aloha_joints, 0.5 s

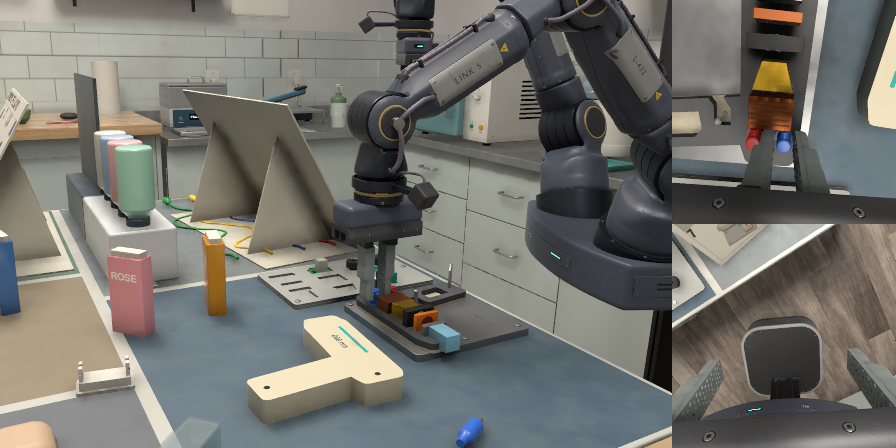R joints -29 27 6 80 -19 85 38, 444 -42 1102, 0 0 -100, 0 -100 0, 110. L joints 0 44 -27 73 0 60 97, 551 370 893, 0 -1 -100, 90 43 0, 16. Torso joints 495. Base. Camera 652 1169 1195, -6 -96 -26, -100 5 2
[-0.003, 0.763, -0.471, 1.279, -0.006, 1.039, 1.688, 0.15, -0.499, 0.479, 0.106, 1.391, -0.338, 1.484, 0.663, 1.00, 0.495, 0.000, 0.000, 0.000]

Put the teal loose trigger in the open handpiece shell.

[-0.098, 0.691, -0.490, 1.287, -0.028, 1.128, 1.751, 0.25, -0.499, 0.479, 0.106, 1.391, -0.338, 1.484, 0.663, 1.00, 0.495, 0.000, 0.000, 0.000]
